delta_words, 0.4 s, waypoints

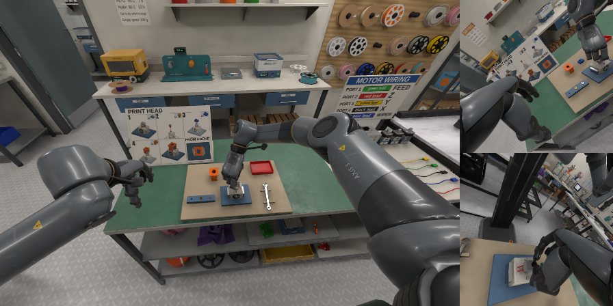R 19 564 455, 0 100 1, -48 1 -88, 2, tips 16 32 107, 25 56 109, 6 45 63, -14 42 57. L -249 405 303, 0 100 0, 7 0 -100, 69, tips 17 -4 124, 27 -89 125, 6 -90 125, -13 -40 66. Camera 668, 0 66 75, 100 0 0

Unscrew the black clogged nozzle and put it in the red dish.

R away 3 cw 37 open 6t501497500i501508500m500499509r500498508 L right 0 close 1t500501500i500500500m500500500r500500500
